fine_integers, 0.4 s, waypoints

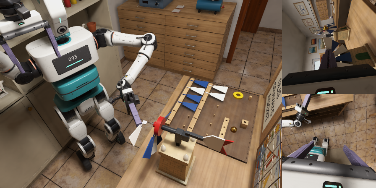R 331 -172 516, 0 0 -100, 0 -100 0, 128. L 641 21 245, 92 -39 1, 2 1 -100, 4. Base. Camera 1049 -259 888, -58 44 -69, 66 75 -8
33060,-17219,51592,31413,-10,14,12800,64145,2068,24544,-9648,14936,-14945,371,0,0,0

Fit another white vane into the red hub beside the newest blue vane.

33069,-17154,51646,31419,-3,3,12800,69488,776,26614,-9538,15028,-14927,42,12,1,1
